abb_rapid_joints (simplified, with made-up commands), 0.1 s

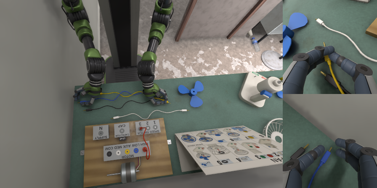R joints -16 -15 112 154 59 -44, 468 -271 48, 28 -75 -60, -73 -58 38, 20, tips 0 -19 145, 12 19 147, -12 18 147. L joints -22 -9 104 157 55 -48, 517 199 29, 43 68 -60, 60 -71 -38, 0, tips 0 6 142, 12 0 143, -12 -15 147. Torso joints 614. Base. Camera 718 -8 776, -33 10 -94, 13 99 6
T_ROB_R: MoveAbsJ [-15.7,-15.2,112.3,153.7,59.2,-44.1], v10, fine, tool0;
T_ROB_R: g_MoveTo 20.0;
T_ROB_R: Set_thumb [0.0,-18.6,145.2];
T_ROB_R: Set_index [11.5,18.6,146.6];
T_ROB_R: Set_middle [-11.5,18.4,146.6];
T_ROB_L: MoveAbsJ [-22.3,-9.0,103.9,156.6,55.2,-48.2], v10, fine, tool0;
T_ROB_L: g_MoveTo 0.0;
T_ROB_L: Set_thumb [0.0,6.1,142.0];
T_ROB_L: Set_index [11.5,0.0,143.3];
T_ROB_L: Set_middle [-11.5,-14.8,147.0];
Set_torso [613.5];
Set_base [0.0,0.0,0.0];

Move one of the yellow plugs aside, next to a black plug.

T_ROB_R: g_MoveTo 20.2;
T_ROB_R: Set_thumb [0.0,-18.2,145.2];
T_ROB_R: Set_index [11.5,18.3,146.5];
T_ROB_R: Set_middle [-11.5,18.3,146.6];
T_ROB_L: MoveAbsJ [-21.6,-9.0,101.4,157.3,52.2,-48.9], v100, fine, tool0;
T_ROB_L: Set_thumb [0.0,-2.9,138.0];
T_ROB_L: Set_index [11.5,4.0,141.3];
T_ROB_L: Set_middle [-11.5,-0.8,140.9];
Set_base [-0.1,0.0,0.0];
